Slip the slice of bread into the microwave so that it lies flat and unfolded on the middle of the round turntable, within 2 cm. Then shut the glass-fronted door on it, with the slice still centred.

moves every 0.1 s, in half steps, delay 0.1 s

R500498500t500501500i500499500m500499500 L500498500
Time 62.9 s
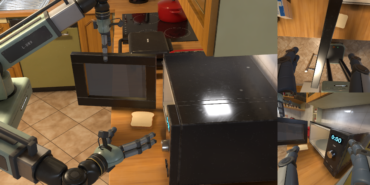C533 R488663436557507582581479445126t500425646i512574647m488574647e431655397 L459651561500600500504500400126t500575645i512426647m488426647e438600554

R500504515498498499500t500512500i500488500m500488500
R500514537494496500500
R501528571489494501500t500511499i500489499m500489499
R502542598485492500500t500507499i500490499m500490499
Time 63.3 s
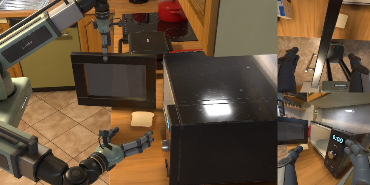C533 R488663438556508582582479446113t500434646i512564647m488564647e432655399 L459651561500600500504500400126t500575645i512426647m488426647e438600554

R502550619483490501500t500506500i500489500m500489500
R501556631481488501500t500506500i500488500m500488500
R501556635479488500500t500506500i500488500m500488500
R501558637479488500500t500507500i500488500m500488500
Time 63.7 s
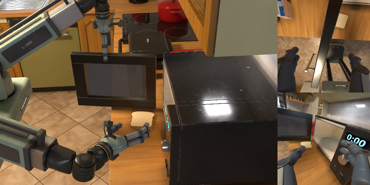C533 R488672457551516584585475453089t500443646i512550647m488550647e433657411 L459651561500600500504500400126t500575645i512426647m488426647e438600554

R501558637479488500500t500508500i500488500m500488500
R500560639479488502500t500509500i500495500m500495500
R500560639479488502500t500509500i500495500m500495500
R501560637477486502500t500509500i500497500m500497500
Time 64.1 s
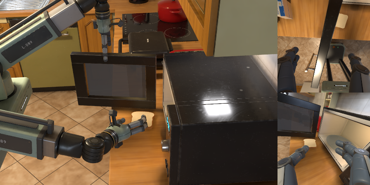C533 R488681478546525585587470462069t500453646i512539647m488539647e436660426 L459651561500600500504500400126t500575645i512426647m488426647e438600554

R501562637477486502500t500509500
R501562635477486502500t500503500i500495500m500495500
R501566635477486502500t500512498i500488498m500488498
R501568635475486501500t500505499i500496499m500496499
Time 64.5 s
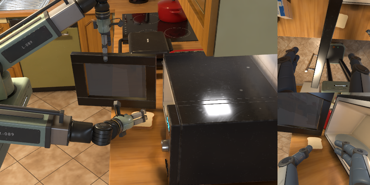C533 R489691499539536585590467472057t500461646i512535647m488535647e440663443 L459651561500600500504500400126t500575645i512426647m488426647e438600554

R502570634473484501500t500501500i500503500m500503500
R501574631473484501500t500496501
R501576621471482500500
R501580608468480502500
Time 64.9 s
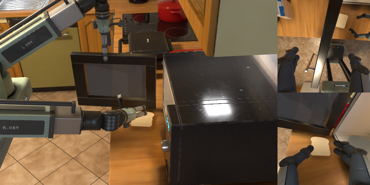C533 R489703519532548582592464484054t500464645i512535646m488535646e445667461 L459651561500600500504500400126t500575645i512426647m488426647e438600554

R501572584470482502500
R501560556475484501500
R502540532483490501500
R500522515490494499500
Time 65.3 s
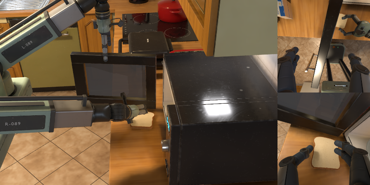C533 R489714532524560576593464499055t500463646i512536646m488536646e451670476 L459651561500600500504500400126t500575645i512426647m488426647e438600554

hold
hold
hold
hold
hold
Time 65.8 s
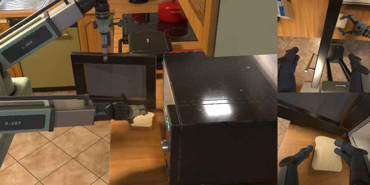C533 R489716533523562575593463501055t500463646i512536646m488536646e452671478 L459651561500600500504500400126t500575645i512426647m488426647e438600554

hold
R501498498
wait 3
R499502502
R499506504
R498510508499500502500
R498510508
R498512508
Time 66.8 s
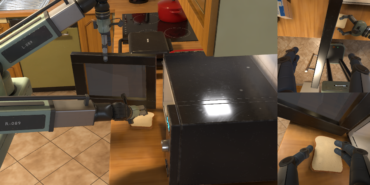C533 R489717534523562575593464501055t500463646i512536646m488536646e452672479 L459651561500600500504500400126t500575645i512426647m488426647e438600554

R498512508
R498510506
R499510504
R500508500
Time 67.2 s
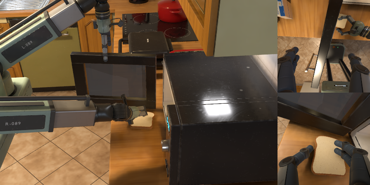C533 R488719535523563575593464501055t500463646i512536646m488536646e452674480 L459651561500600500504500400126t500575645i512426647m488426647e438600554

R500508500
R500508500
R500508500
R501510498
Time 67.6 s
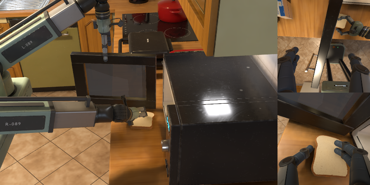C533 R488720535523563575593464501055t500463646i512536646m488536646e452675480 L459651561500600500504500400126t500575645i512426647m488426647e438600554

R500498500
hold
hold
Rt500498500
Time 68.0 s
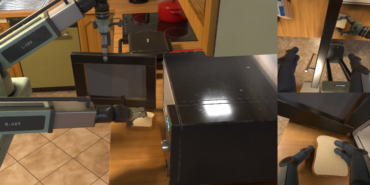C533 R488720535523563575594465501054t500464645i512536646m488536646e452675480 L459651561500600500504500400126t500575645i512426647m488426647e438600554

hold
Rt500498500
R502500501501502502500
R501502502505510512500
R503504505508520523500
R502506507510526530500
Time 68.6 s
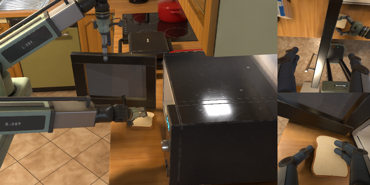C533 R488720536523563575594466500056t500463645i512536646m488536646e452675480 L459651561500600500504500400126t500575645i512426647m488426647e438600554

R498506508511524528500
R487504503511516520500t500501500
R469502498512508510500
R450500494514502502500
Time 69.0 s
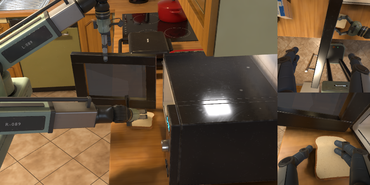C533 R488721537523562575597478488057t500462645i512536646m488536646e452676481 L459651561500600500504500400126t500575645i512426647m488426647e438600554

R434500490518498497500
R424500489522498496500
R418500487523496494500
R418500487524496494500
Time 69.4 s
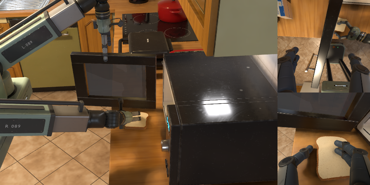C533 R480722536523555580597481485056t500463645i512536646m488537646e444679477 L459651561500600500504500400126t500575645i512426647m488426647e438600554

R422502489523496494500
R432504489517494490500
R447506489513492485500m500498500
R461506491506488479500
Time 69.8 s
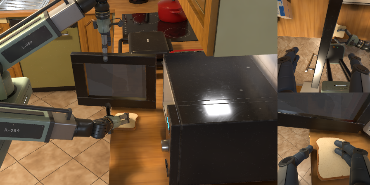C533 R468722534523545586597479484056t500463645i512536646m488537646e433684472 L459651561500600500504500400126t500575645i512426647m488426647e438600554

R473508492503488476500
R479508492499488475500
R483508493499488475500
R485508494497488474500
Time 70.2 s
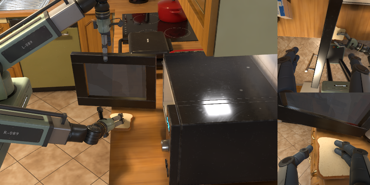C533 R462723533523540589594468489056t500463645i512536646m488536646e428687470 L459651561500600500504500400126t500575645i512426647m488426647e438600554

R487508494497488474500m500499501
R489508495497488474500
R489508495497488474500
R490508493497488474500m500498500
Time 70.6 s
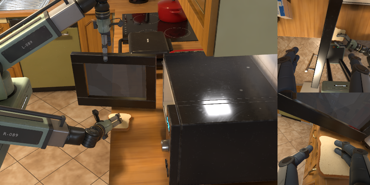C533 R460724532523538590590456496056t500463645i512536646m488537647e426689469 L459651561500600500504500400126t500575645i512426647m488426647e438600554

R490508493495488474500
R491508493495490474500
R491508495495490474500m500498499
R493508496495490474500
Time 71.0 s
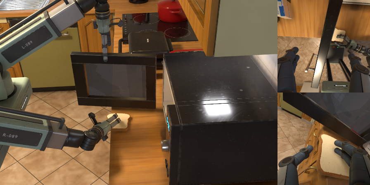C533 R459726531522537590582443502056t500463645i512536646m488536647e425690468 L459651561500600500504500400126t500575645i512426647m488426647e438600554

R493508494493490473500
R493508494493490473500
R493506494493490473500
R493506494492488475500
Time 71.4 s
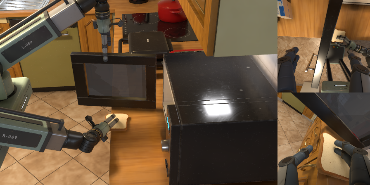C533 R458727531523536590573432508056t500463645i512536646m488536647e424691467 L459651561500600500504500400126t500575645i512426647m488426647e438600554

R495506495492488475500
R495506495492488475500
R495506495495490474500
R495506495495490474500
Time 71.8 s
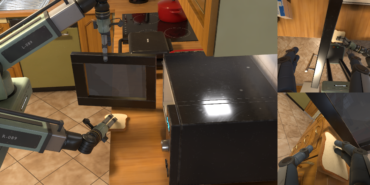C533 R457728530522536590563424515056t500463645i512536646m488536647e424692467 L459651561500600500504500400126t500575645i512426647m488426647e438600554

R497506495495490474500
R497506495493490473500
R497506495493490473500
R498504493492490475500
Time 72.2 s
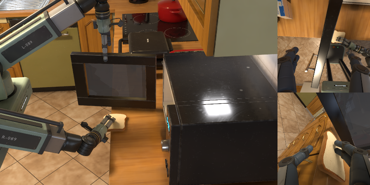C533 R456729529523536591550416521056t500463645i512536646m488536647e423693466 L459651561500600500504500400126t500575645i512426647m488426647e438600554

R500504494494490477500
R499504496495492480500
R499504496495492482500
R499502496497494482500
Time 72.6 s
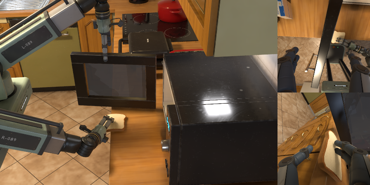C533 R456730528523536590538411526056t500463645i512536646m488536647e423694465 L459651561500600500504500400126t500575645i512426647m488426647e438600554

R499502496496494484500
hold
hold
hold
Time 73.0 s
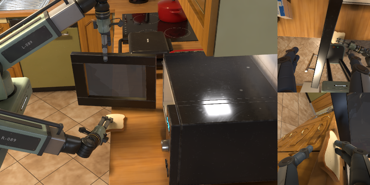C533 R456731528523536590530409529056t500463645i512536646m488536647e423694465 L459651561500600500504500400126t500575645i512426647m488426647e438600554

hold
R500492500t500504500i500497500m500495499
R500484500t500512500i500488500m500488500
R502482501t500512500m500488500
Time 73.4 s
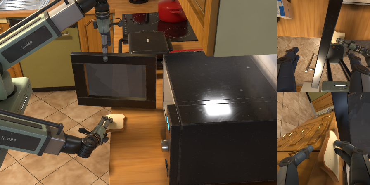C533 R456730528523536590529409529053t500464645i512534646m488535646e423694465 L459651561500600500504500400126t500575645i512426647m488426647e438600554

R503484503t500512500i500488500m500488500
R503486503t500512500i500488500m500488500
R505488504t500512500i500489500m500487500
R505488504t500511500i500489500m500487500
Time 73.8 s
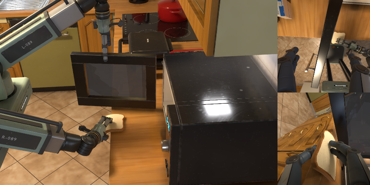C533 R456728528523536590529409529024t500480646i512520647m488523647e423692465 L459651561500600500504500400126t500575645i512426647m488426647e438600554

R505488504t500505500i500495500m500493499
R503488503t500504500i500495500m500492499
R503490503t500503499i500498499m500495498
R503490503
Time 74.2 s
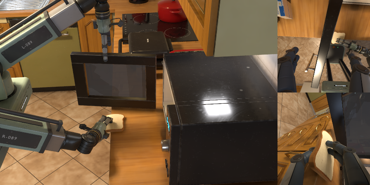C533 R457726529523536590529409529009t500487646i512512647m488515648e423691466 L459651561500600500504500400126t500575645i512426647m488426647e438600554

R505488504t500503499i500498499m500496498
R505488504m500497499
R505488504i500499500
R505488504
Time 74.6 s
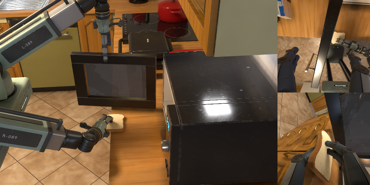C533 R457725529523536590529409529005t500489645i512511646m488512646e424690466 L459651561500600500504500400126t500575645i512426647m488426647e438600554

R505488504
R505488504
R504488501
hold
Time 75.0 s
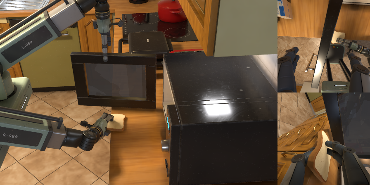C533 R458723530523536590529409529005t500489645i512511646m488512646e424689467 L459651561500600500504500400126t500575645i512426647m488426647e438600554

R502494501
hold
hold
hold
R501488498500502506500
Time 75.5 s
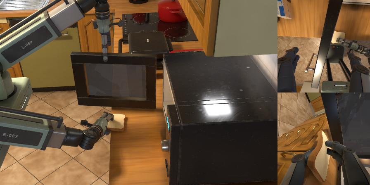C533 R458723530523536590529409529005t500490645i512511646m488512646e425688467 L459651561500600500504500400126t500575645i512426647m488426647e438600554

R501478498503506511500
R502464499505510520500
R506454500507514527500
R510448501508516531500
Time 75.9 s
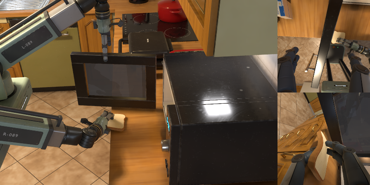C533 R459720530523536590533410528005t500490645i512511646m488512646e424686467 L459651561500600500504500400126t500575645i512426647m488426647e438600554

R515446500509518534500
R521446500511520534500
R525450501511522534500
R529454500511522534500
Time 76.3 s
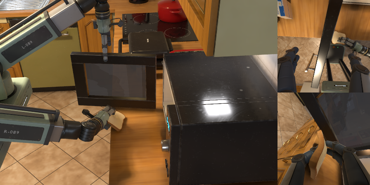C533 R461712530525537590551416520005t500490645i512511646m488511646e424679467 L459651561500600500504500400126t500575645i512426647m488426647e438600554

R533456501511522534500
R535460501511522534500
R539458501512524532500
R539456501512524532500
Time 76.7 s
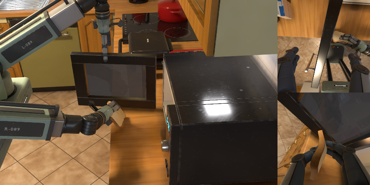C533 R465706530529536589567426509005t500490645i512511646m488511646e426674467 L459651561500600500504500400126t500575645i512426647m488426647e438600554

R539452501512522530500
R535458501509520526500
R529464502509516519500
hold
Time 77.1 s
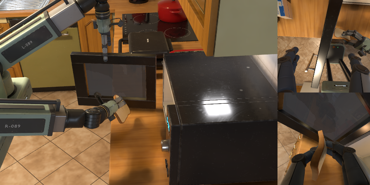C533 R471699531533536587578438496005t500490645i512511646m488511646e429669468 L459651561500600500504500400126t500575645i512426647m488426647e438600554

R508486500
R502494499501502502500
hold
hold
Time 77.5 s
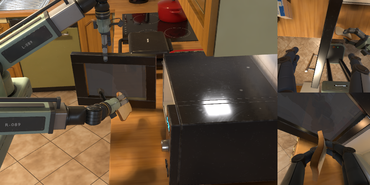C533 R474697531535536586581442491005t500490645i512511646m488511646e430667469 L459651561500600500504500400126t500575645i512426647m488426647e438600554

hold
hold
hold
hold
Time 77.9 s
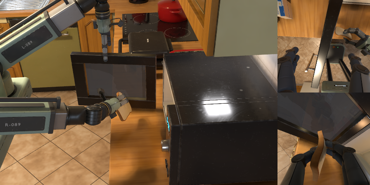C533 R474696531535536586581443491005t500490645i512511646m488511646e430667469 L459651561500600500504500400126t500575645i512426647m488426647e438600554

R516496494496508499500
R533492486494518500500
R556488478490530499500
R573484471487538501500
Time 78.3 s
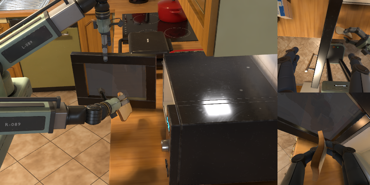C533 R475696530538537585581442489005t500490645i512511646m488511646e430667469 L459651561500600500504500400126t500575645i512426647m488426647e438600554

R587484464488544499500
R596484461488548499500
R604484456488552497500
R608486456488552497500
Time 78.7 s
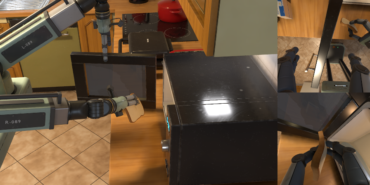C533 R488695525554542573577441476004t500490645i512511646m488511646e432663471 L459651561500600500504500400126t500575645i512426647m488426647e438600554

R613486453489552495500
R615488453491550493500
R613490453494548492500
R611494454496546491500
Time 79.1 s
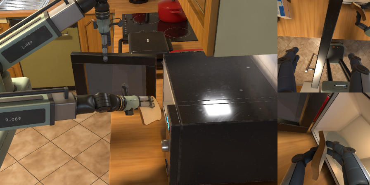C533 R505693518572545553568438460004t500490645i512511646m488511646e439661475 L459651561500600500504500400126t500575645i512426647m488426647e438600554

R609494454499542489500
R607496453501540490500
R607496453503538488500
R609498454506536487500
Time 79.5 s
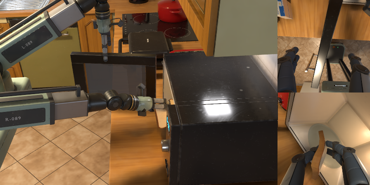C533 R522692510584542534554435447004t500490645i512511646m488511646e449662479 L459651561500600500504500400126t500575645i512426647m488426647e438600554

R611498454508534486500
R612498455511532484500
R613498459511530482500
R610498462514528481500
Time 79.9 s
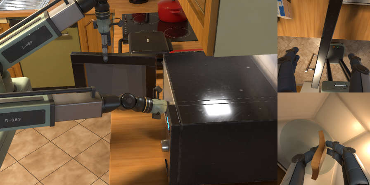C533 R539692503591535520539434436004t500490645i512511646m488511646e461666482 L459651561500600500504500400126t500575645i512426647m488426647e438600554

R604498469516526480500
R594496475519522478500
R577496484516518480500
R558496492513512483500
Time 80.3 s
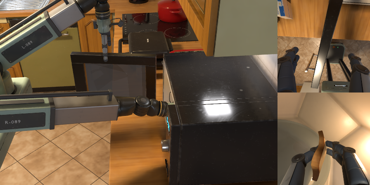C533 R556692498596525509523436427004t500490645i512511646m488511646e474671484 L459651561500600500504500400126t500575645i512426647m488426647e438600554

R535498508505504489500
R517500519495496495500
R504502530487492501500
R498504537482488503500
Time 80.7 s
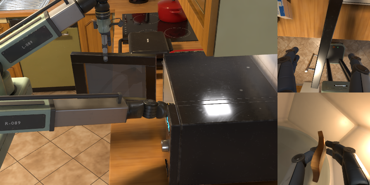C533 R563692498598518506516438423004t500490645i512511646m488511646e481675486 L459651561500600500504500400126t500575645i512426647m488426647e438600554

R495508538482488505500
R495510538481486507500
R497512534481488509500
R495512532483488510500
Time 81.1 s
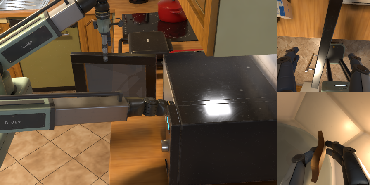C533 R563694504597521510522431431004t500490645i512511646m488511646e481675489 L459651561500600500504500400126t500575645i512426647m488426647e438600554

R494514529483488510500
R494514527485488508500
R495514526485488508500
R496514522487490509500
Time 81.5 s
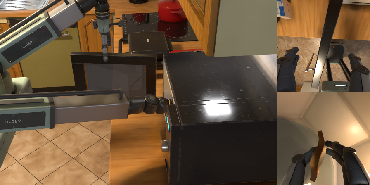C533 R562696509595527514529426439004t500490645i512511646m488511646e482674491 L459651561500600500504500400126t500575645i512426647m488426647e438600554

R495514519487490509500
R495516517487490509500
R496516515487490509500
R496516515487490509500
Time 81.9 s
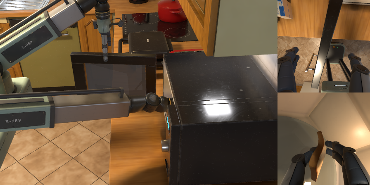C533 R562699512593532517536424446004t500490645i512511646m488511646e482674492 L459651561500600500504500400126t500575645i512426647m488426647e438600554

R496516513487490509500
R494518513487488511500
R494518513485488510500
R495520511485488510500
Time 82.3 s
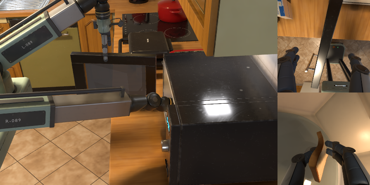C533 R561702514591538519542422453004t500490645i512511646m488511646e483673493 L459651561500600500504500400126t500575645i512426647m488426647e438600554

R495518511485488510500
R497518510487490509500
hold
hold
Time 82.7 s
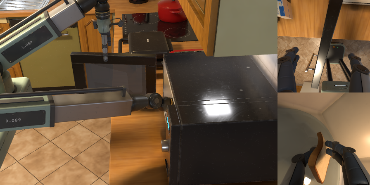C533 R560705516587544521549421462004t500490645i512511646m488511646e484673494 L459651561500600500504500400126t500575645i512426647m488426647e438600554

R498502499499498502500
hold
hold
hold
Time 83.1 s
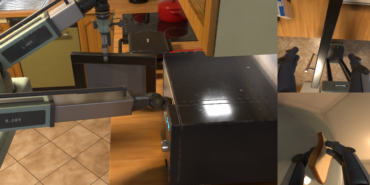C533 R560706517586546522551421465004t500490645i512511646m488511646e485673494 L459651561500600500504500400126t500575645i512426647m488426647e438600554

hold
R500498500508504502500 L500494506501508498500t500495500i500505500m500505500
R499498502517510505500t500495500i500504500m500504500 L503488513502516494500
R499500502525514507500t500486501i500512501m500512501 L505484520502524492500t500495500i500505500m500505500
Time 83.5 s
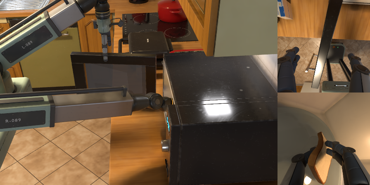C533 R560706517586546522551422463005t500490645i512511646m488511646e485673493 L459651562500600500503500400126t500572646i512429647m488429647e438600554

R499500504529516508500t500481501i500518501m500517501 L504482522502530492500t500496500i500504500m500504500
R499500504533518507500t500484500i500515500m500515500 L504482524502532492500t500496500i500505500m500505500
R499502504537520508500 L504482524503532490500
R498502506539520509500 L506484524503532490500t500497500i500504500m500504500
